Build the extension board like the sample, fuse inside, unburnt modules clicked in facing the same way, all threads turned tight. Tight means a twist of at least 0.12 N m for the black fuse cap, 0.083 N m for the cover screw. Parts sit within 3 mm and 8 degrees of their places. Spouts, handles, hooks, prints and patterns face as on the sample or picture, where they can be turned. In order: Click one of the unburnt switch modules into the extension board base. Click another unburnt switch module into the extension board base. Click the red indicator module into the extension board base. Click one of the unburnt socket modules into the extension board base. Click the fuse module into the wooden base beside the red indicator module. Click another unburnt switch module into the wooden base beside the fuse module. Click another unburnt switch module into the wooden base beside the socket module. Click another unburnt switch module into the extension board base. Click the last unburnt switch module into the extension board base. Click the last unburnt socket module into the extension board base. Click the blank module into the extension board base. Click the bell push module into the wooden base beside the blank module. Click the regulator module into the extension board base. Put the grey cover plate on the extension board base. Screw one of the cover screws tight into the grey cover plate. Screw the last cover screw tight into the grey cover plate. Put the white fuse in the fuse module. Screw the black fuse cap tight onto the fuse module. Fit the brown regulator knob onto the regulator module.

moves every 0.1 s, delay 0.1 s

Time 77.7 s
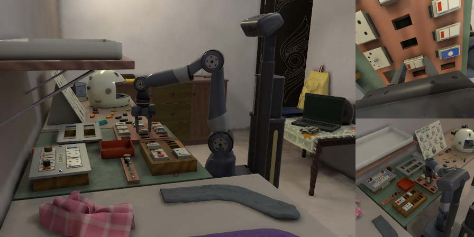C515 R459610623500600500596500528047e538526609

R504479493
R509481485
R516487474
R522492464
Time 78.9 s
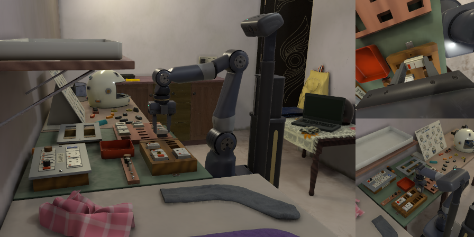C515 R486600579500600501596500528047e562526612

R526497456
R525498456
R522499462
R518500469
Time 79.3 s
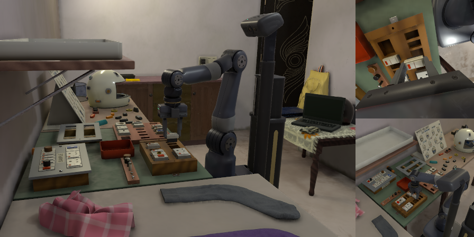C515 R497599561500600501596500528047e560526615

R511502480
R506504490
hold
R500500499
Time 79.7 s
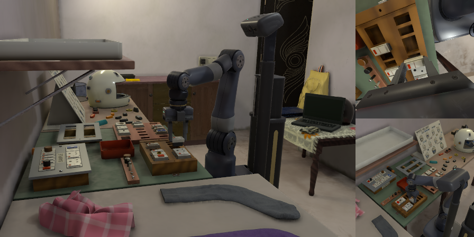C515 R501600555500600500596500528047e558526615

hold
R500500500
R500500501
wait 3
R500503501
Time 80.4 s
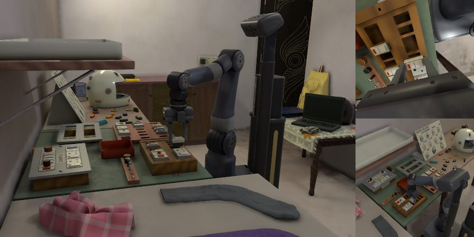C515 R501600555500600500596500528047e558526615

R500507501
R500509501
R499509501
R499508501
